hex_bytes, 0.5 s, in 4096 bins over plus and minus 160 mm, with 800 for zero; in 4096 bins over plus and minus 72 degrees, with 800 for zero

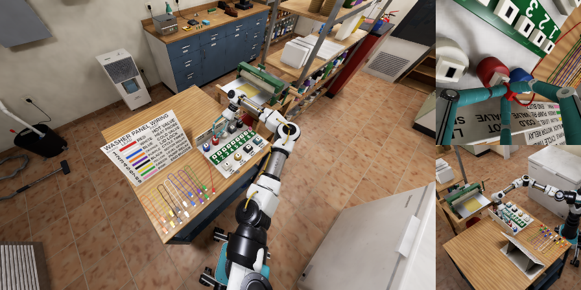R -13 811 619, -49 77 -40, -58 -63 -52, 9, tips 0 -9 200, 12 2 198, -11 2 199. Base. Head -71 56. Camera 900, 0 83 56, 100 0 0

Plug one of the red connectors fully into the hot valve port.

8067D0837800800800F23800800800800800800800800800800800800800800
